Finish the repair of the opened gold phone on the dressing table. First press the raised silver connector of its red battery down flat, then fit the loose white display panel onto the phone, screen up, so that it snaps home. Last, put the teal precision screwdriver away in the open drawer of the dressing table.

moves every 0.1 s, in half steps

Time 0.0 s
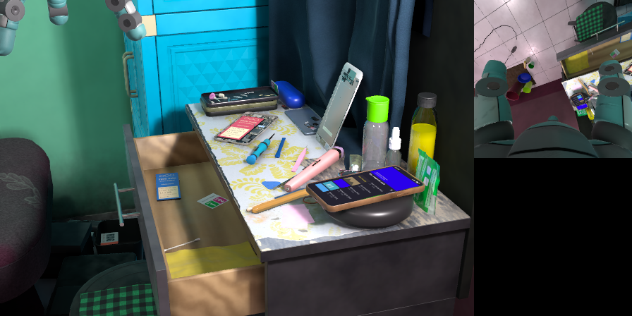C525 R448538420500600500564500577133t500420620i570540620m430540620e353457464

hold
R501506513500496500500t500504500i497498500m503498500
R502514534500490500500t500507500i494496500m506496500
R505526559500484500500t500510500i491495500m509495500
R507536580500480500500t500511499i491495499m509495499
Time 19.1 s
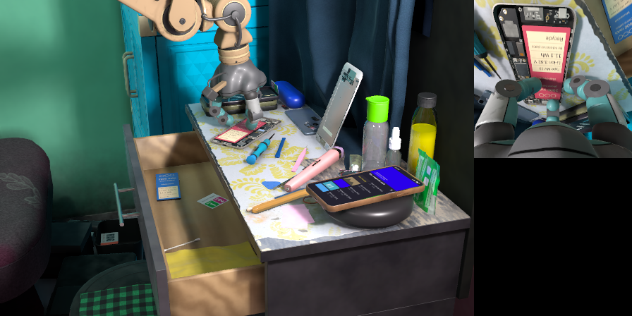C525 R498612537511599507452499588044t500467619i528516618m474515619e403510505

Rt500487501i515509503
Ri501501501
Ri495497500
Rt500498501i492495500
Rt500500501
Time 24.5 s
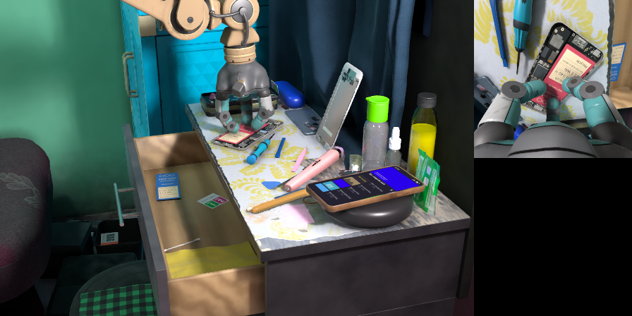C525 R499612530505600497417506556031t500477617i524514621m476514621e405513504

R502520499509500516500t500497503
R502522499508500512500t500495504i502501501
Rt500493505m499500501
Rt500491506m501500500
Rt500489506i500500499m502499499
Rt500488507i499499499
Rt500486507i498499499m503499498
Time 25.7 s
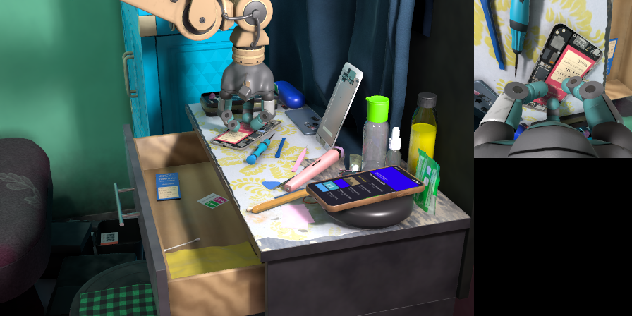C525 R500611530496600503417495556027t500480617i523513620m477513620e407518502

R505532498508500512500t500479508
R505532498505500511500t500477509
R504532498504500509500t500476509
Rt500476508
Rt500480507
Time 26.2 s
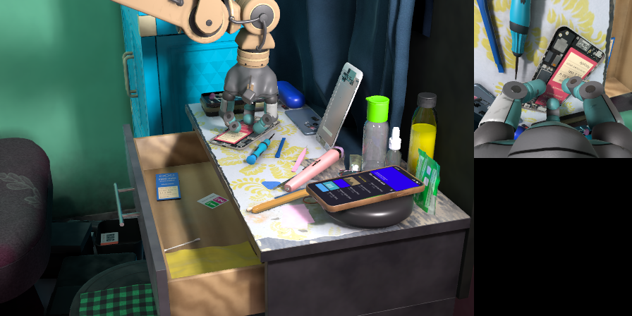C525 R500612530492599506417490555030t500477619i523513620m477513620e408522501

Rt500480506
R501526502501500502500t500480506
R498522501497498497500t500479506
R498518501494496492500
R500512500493498490500t500480506
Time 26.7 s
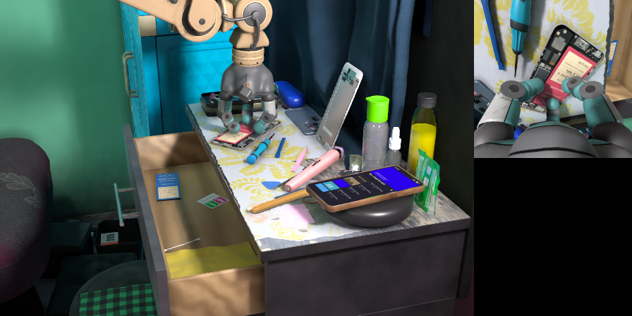C525 R500612530498600501416497554033t500471621i523513620m477513620e407518502

R501510502495498494500
R501512506499498498500t500487504
R500512511501496502500t500492502
R502512514t500496501
R502514514502496504500t500500501
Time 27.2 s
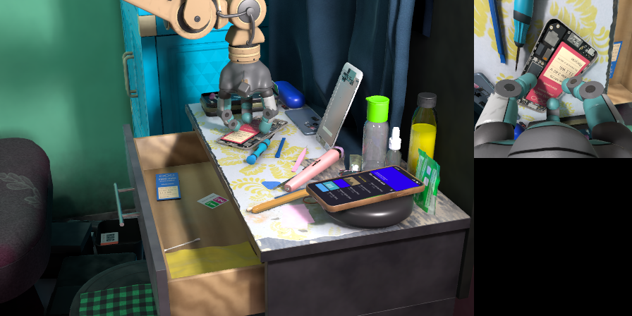C525 R500612532501600499415502553040t500461624i523513620m477513620e406516504

R500514515502496504500t500504500
R499512513502496504500t500506499
R500506509t500507498
R499498503t500507498
R500484500t500506498
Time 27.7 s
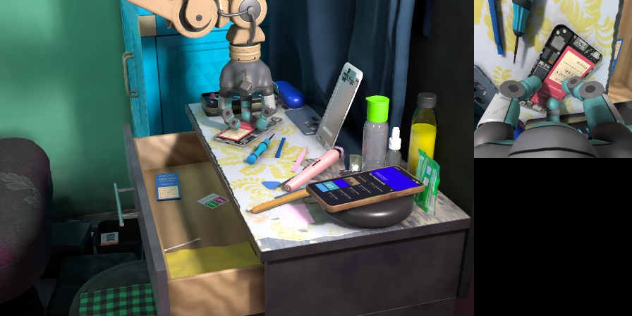C525 R500611534501600499414501551034t500470622i523513620m477513620e405516505

R502472499503504501500t500506498
R508470499503510501500
R517474499501516502500
R522478499500520500500t500501499
R522478499500522500500t500500499
